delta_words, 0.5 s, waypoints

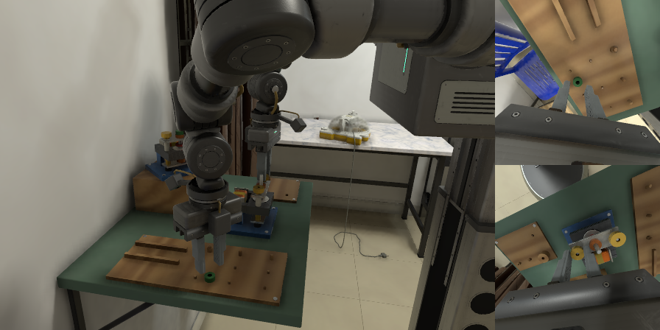R 45 318 802, 0 100 0, -34 0 -94, 24. L -63 386 540, 0 100 0, 79 0 62, 29. Base. Camera 435, 1 35 94, 100 -2 0

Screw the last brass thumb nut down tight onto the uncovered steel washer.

R down 1 cw 49 close 9 L right 0 B500500500
